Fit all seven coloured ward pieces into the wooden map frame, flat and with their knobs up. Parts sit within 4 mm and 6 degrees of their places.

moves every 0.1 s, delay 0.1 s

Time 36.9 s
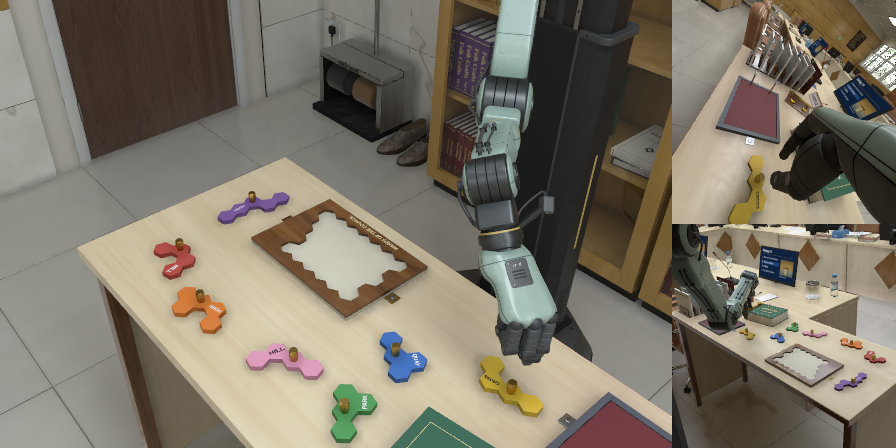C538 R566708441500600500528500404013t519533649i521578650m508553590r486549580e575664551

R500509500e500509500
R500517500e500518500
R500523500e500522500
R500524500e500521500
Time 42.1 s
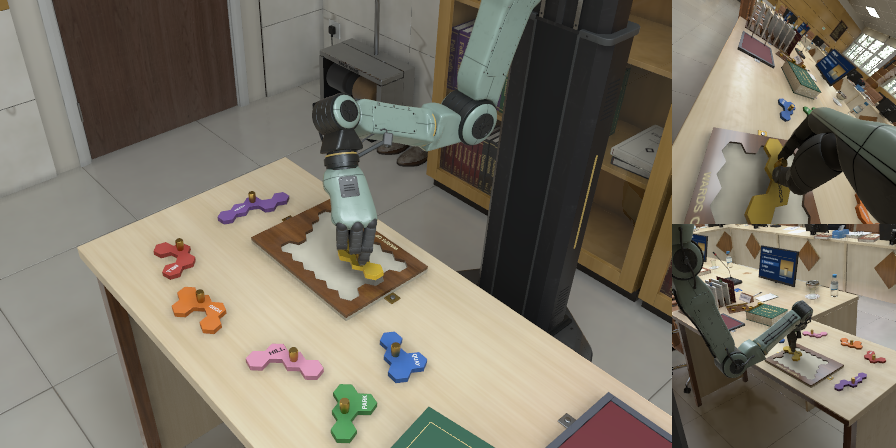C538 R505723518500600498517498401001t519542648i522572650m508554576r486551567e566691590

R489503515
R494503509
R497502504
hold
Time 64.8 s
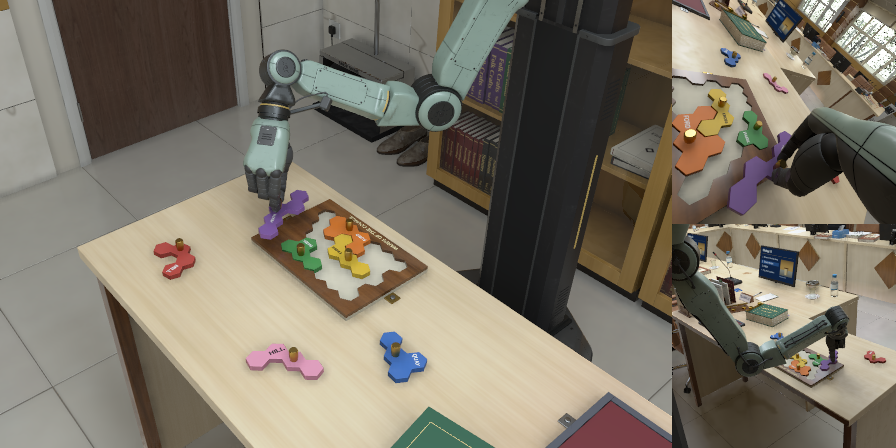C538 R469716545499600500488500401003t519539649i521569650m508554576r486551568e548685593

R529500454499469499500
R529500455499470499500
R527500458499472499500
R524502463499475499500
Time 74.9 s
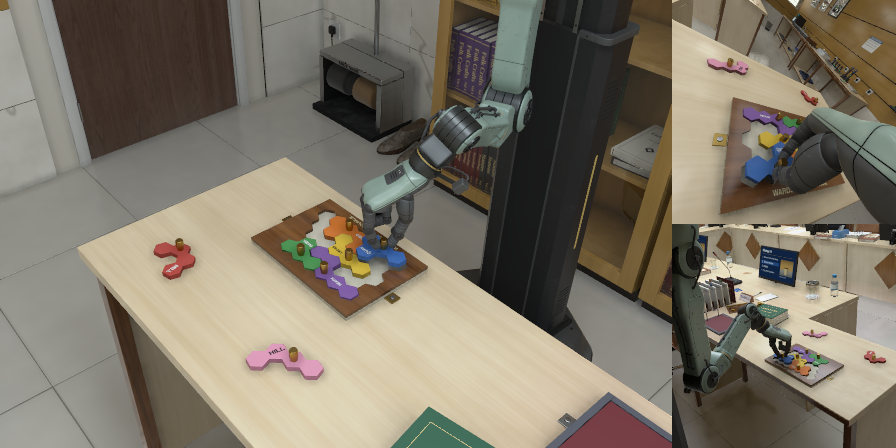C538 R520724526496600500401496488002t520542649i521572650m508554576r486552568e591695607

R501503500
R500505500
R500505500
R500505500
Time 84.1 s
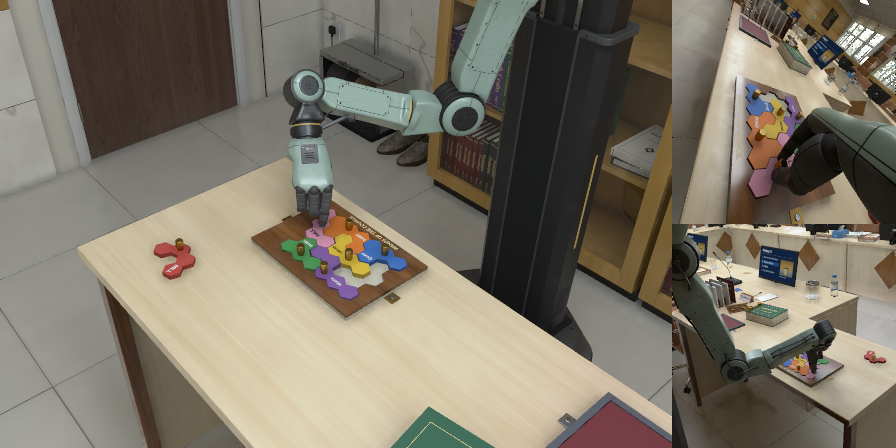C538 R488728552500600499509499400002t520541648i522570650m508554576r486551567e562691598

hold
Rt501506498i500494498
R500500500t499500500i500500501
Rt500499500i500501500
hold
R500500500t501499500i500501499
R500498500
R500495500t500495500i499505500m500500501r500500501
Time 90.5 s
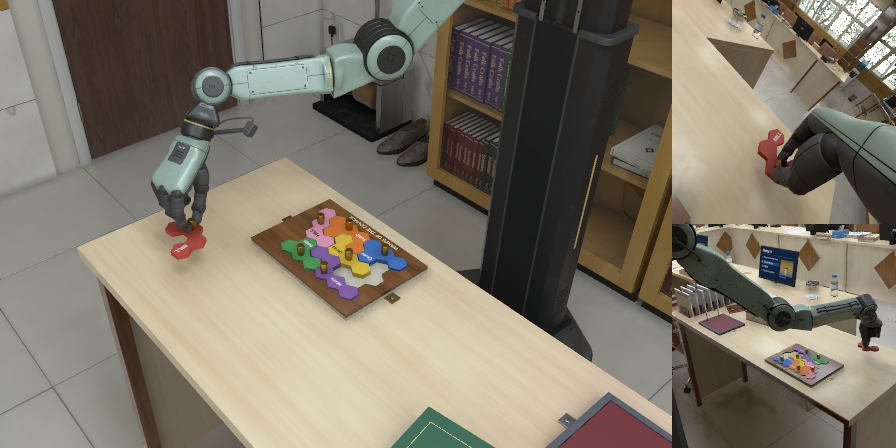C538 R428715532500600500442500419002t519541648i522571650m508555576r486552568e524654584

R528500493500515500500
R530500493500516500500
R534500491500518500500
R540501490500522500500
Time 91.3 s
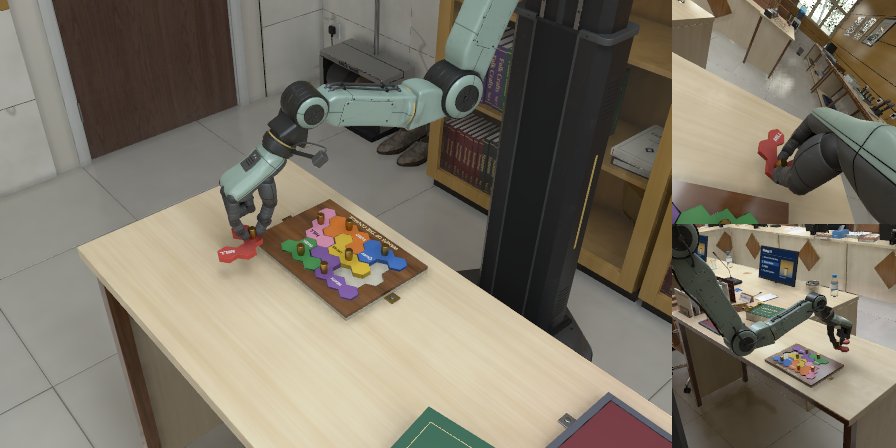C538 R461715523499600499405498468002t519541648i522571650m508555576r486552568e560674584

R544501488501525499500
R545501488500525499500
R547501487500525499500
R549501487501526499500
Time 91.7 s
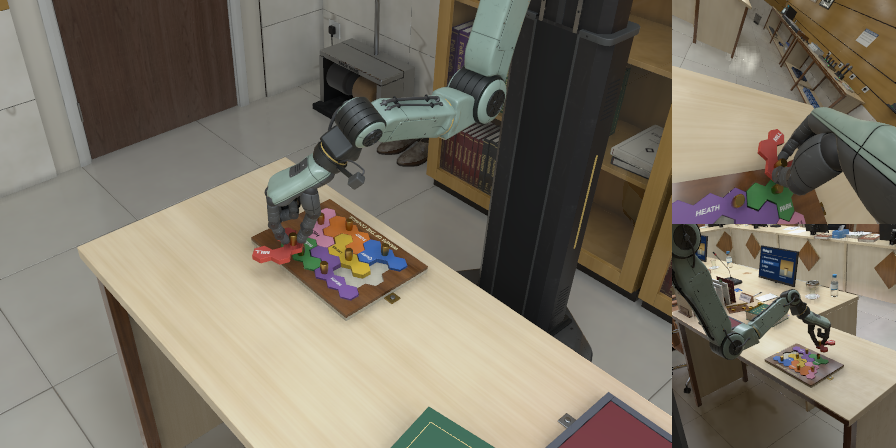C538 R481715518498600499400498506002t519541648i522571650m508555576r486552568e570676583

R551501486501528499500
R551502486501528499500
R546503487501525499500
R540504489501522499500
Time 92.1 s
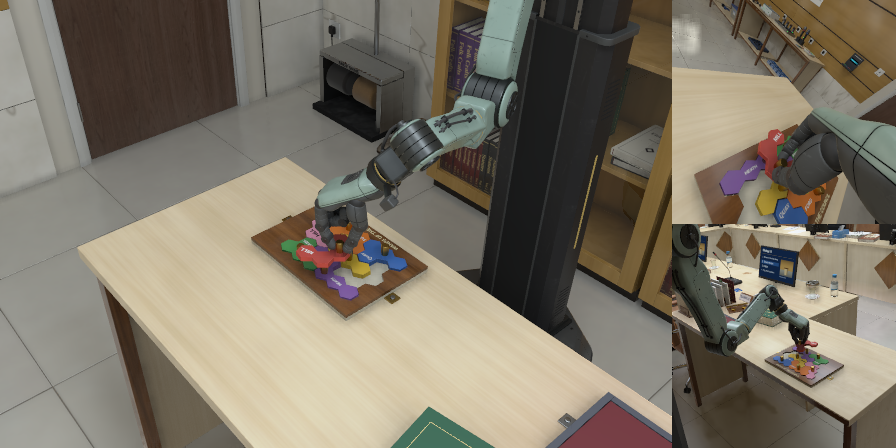C538 R503716513497600500411497546002t519541648i522571650m508555576r486552568e575675577

R531506491501517498500
R523509493501512498500
R513513496501507498500
R504515498
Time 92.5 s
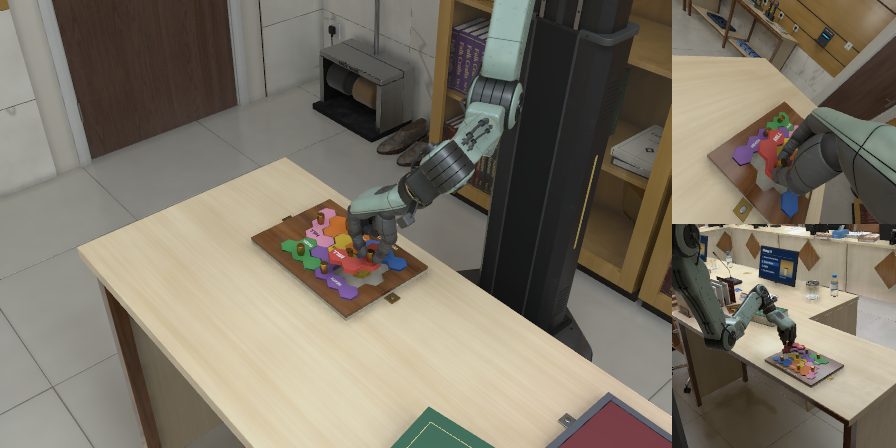C538 R514720510497600501422498563002t519541648i522571650m508555576r486552568e575674572

R501513499
R500509500
R500505500
hold
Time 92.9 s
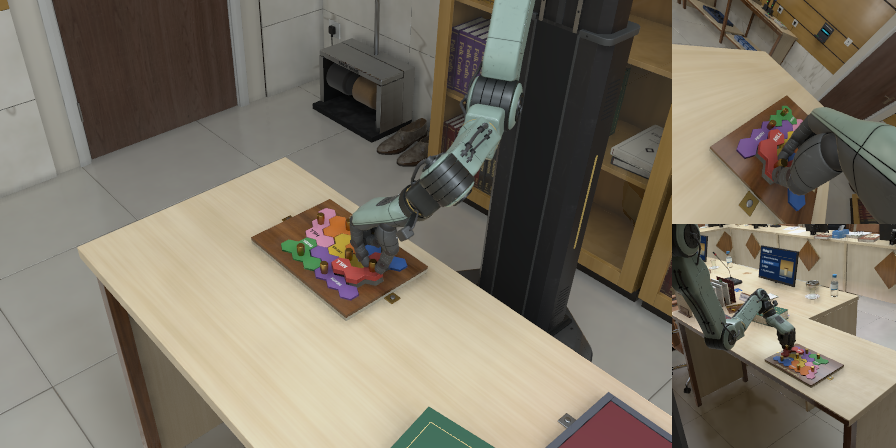C538 R514724510499600501422498563002t519541648i522571650m508555576r486552568e575674572

hold
hold
R500499501500502500500
R501500501500504500500
R501501500
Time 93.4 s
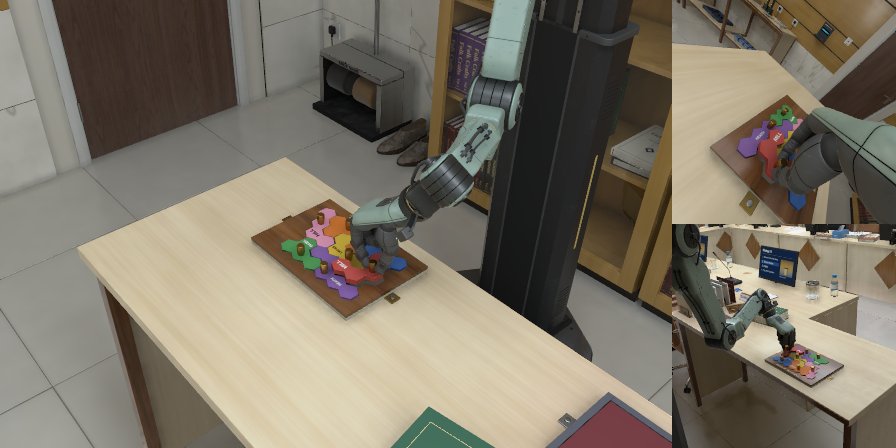C538 R514724510499600501424498565002t519541648i522571650m508555576r486552568e575673571

R501503500
R500504500
R500505500
R500505500
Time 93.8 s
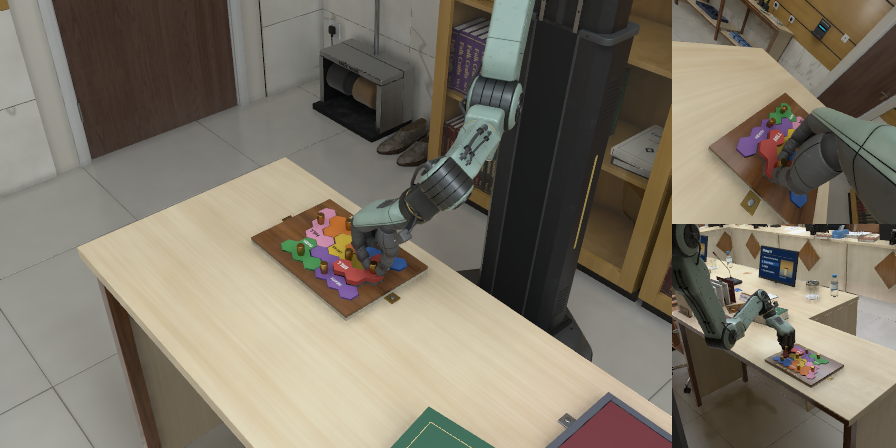C538 R514726510499600501425498566002t519541648i522571650m508555576r486552568e575673571

R500506500
R500505500
R500504500
hold
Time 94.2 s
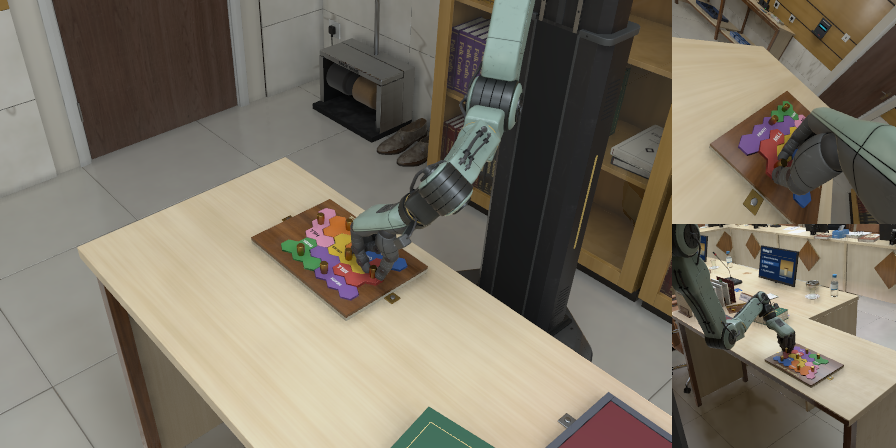C538 R514728510499600501425498566002t520541649i522571650m508555576r486552568e575673571

Rt503512496
hold
hold
R500500500t502506499i501494499
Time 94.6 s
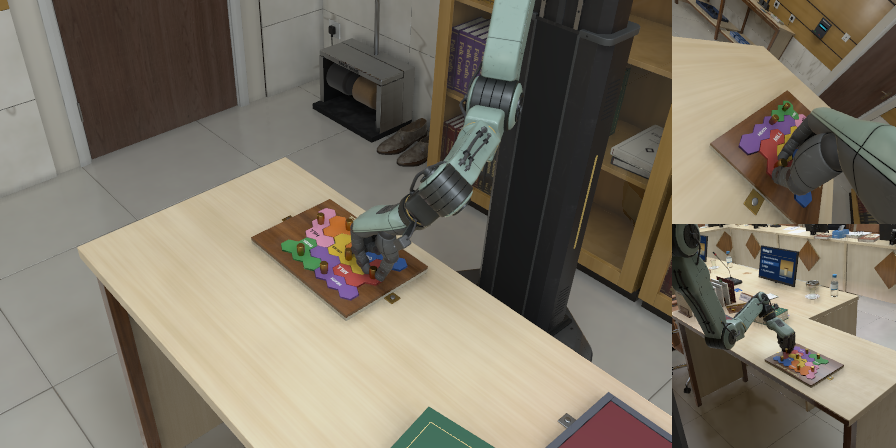C538 R514728510499600501425498566002t520541648i522571650m508555576r486552568e575673571

R500499500t499500500i500499500
Ri500501500
Rt500499500
R500499500i500501500
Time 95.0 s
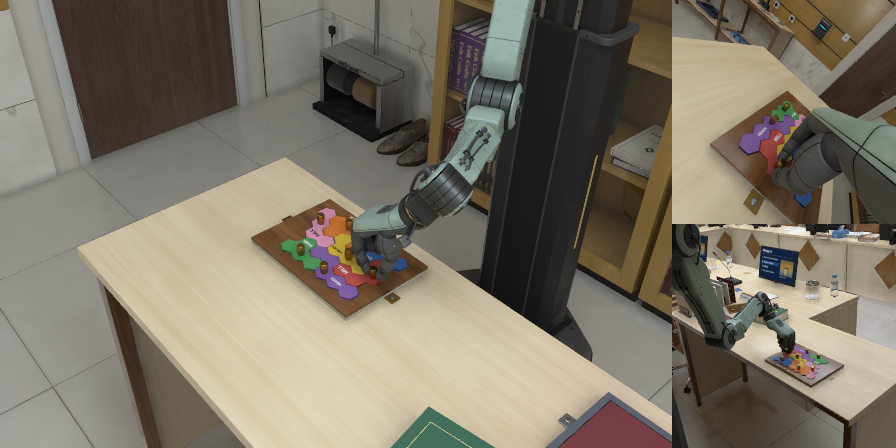C538 R514728510499600501425498566005t519540649i522573650m508555576r486552568e575673571

R500498500t501499500
R500494500t500495500i499505500m500500501r500500501
R500489500t500494500i499506500m500501504r500498505
R500480502500499500500m500498508r500499506
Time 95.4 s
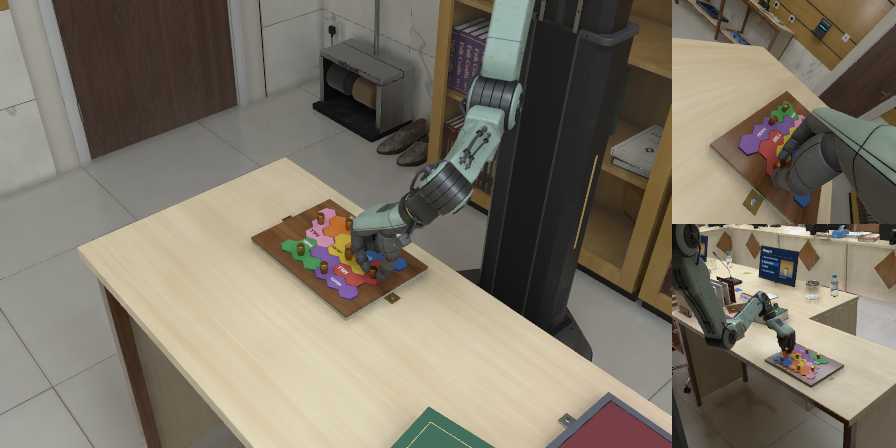C538 R514726510499600501425498566009t520537649i521576650m508555577r486552568e575673571

R500472505500496500500m500496507r500499506
R502469513500490500500m500499507r500499506
R503470520500483500500m500500506r500498505
R503473526500478499500m499501504r500498504
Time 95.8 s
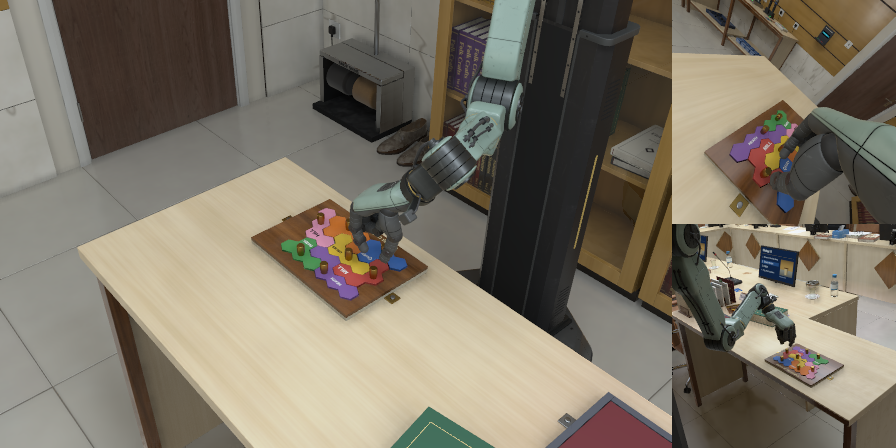C538 R515714513499600500418499557013t520533649i521579650m508552586r486550577e578676578

R504476530500475499500
R504480530500475500500m500500501
R504484528500477500500
R503487524500480500500
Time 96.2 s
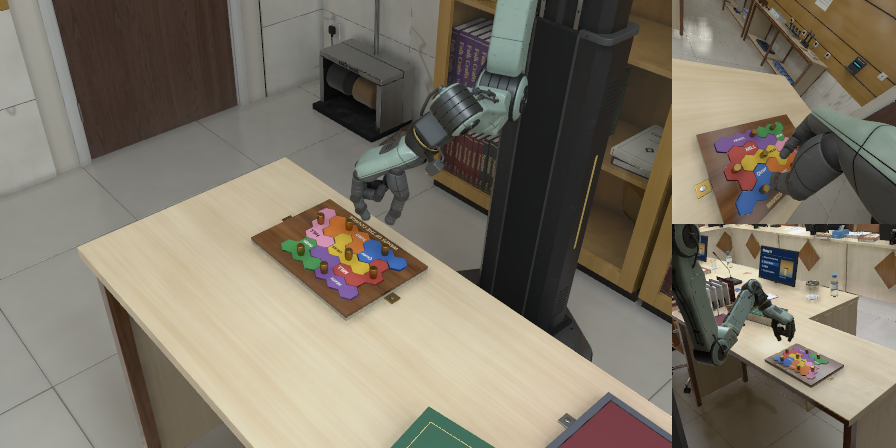C538 R516704526500600500403500523013t520533649i521579650m508552589r486548579e585679596

R502490519500483500500
R502494513500488500500
R501497509501493500500
R500498505501496500500
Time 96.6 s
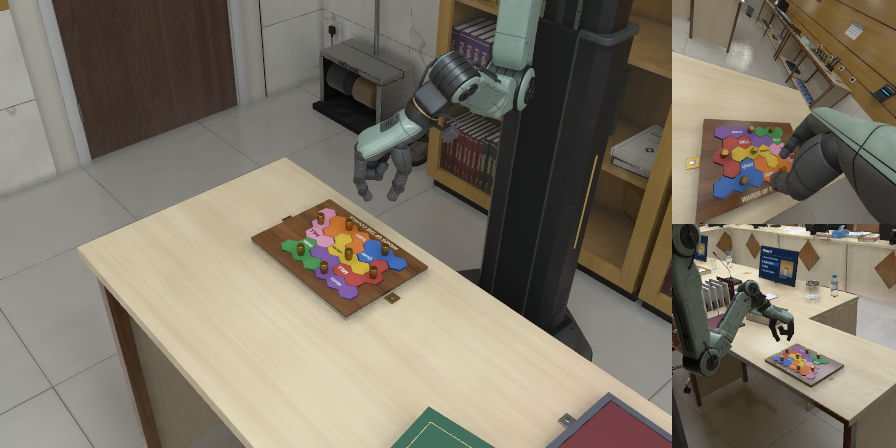C538 R518700533500600500400500500013t520533649i521579650m508552589r486548579e589680604

hold
hold
hold
hold
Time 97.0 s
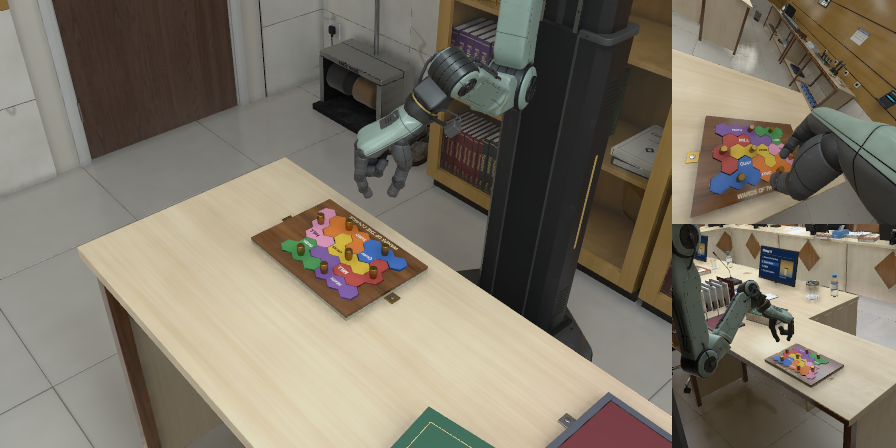C538 R517699534500600500400500498013t520533649i521579650m508552589r486548579e590680604

hold
hold
hold
hold
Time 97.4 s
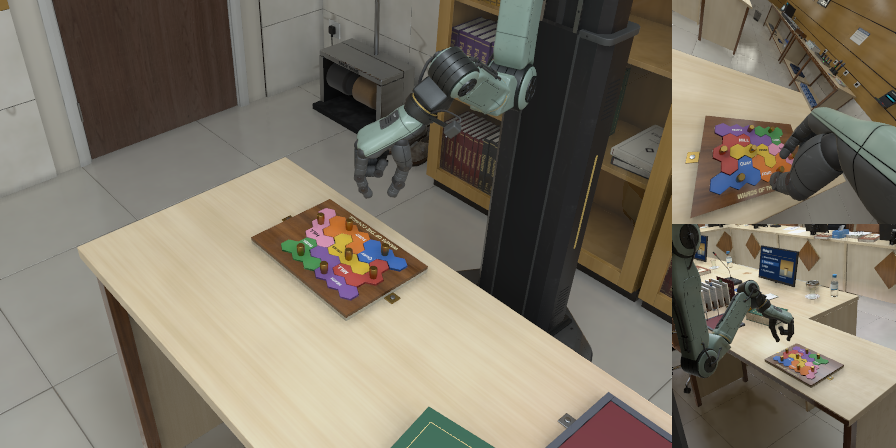C538 R517699534500600500400500498013t520533649i521579650m508552589r486548579e590680604

hold
hold
hold
hold
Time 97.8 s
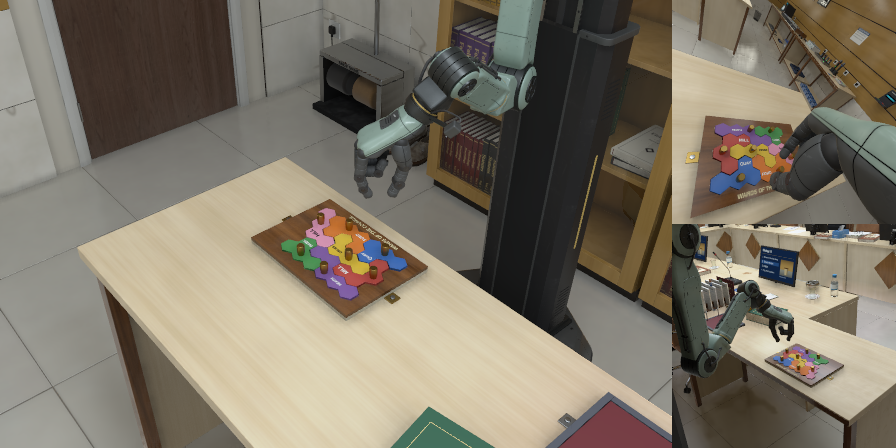C538 R517699534500600500400500498013t520533649i521579650m508552589r486548579e590680604

done
